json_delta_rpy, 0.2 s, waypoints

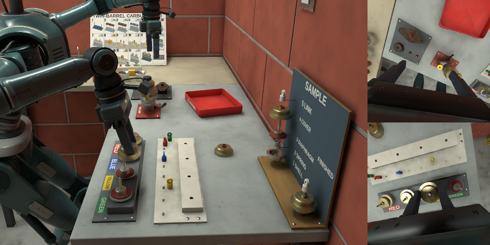R 282 -444 115, 24 -6 -97, -27 -96 -1, 42. L 466 120 205, 0 0 -100, 0 -100 0, 110. Base. Camera 186 -1189 504, 27 87 -41, 96 -29 0

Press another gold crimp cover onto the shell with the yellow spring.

{"right": {"position": {"x": 5.6, "y": -1.9, "z": -1.2}, "rotation": {"roll": -0.1, "pitch": -0.1, "yaw": 0.0}, "grip": 0.29}, "left": {"position": {"x": -0.3, "y": -0.1, "z": 0.0}}, "base": {"forward": 0.0, "left": 0.1, "turn_left": 0.0}}
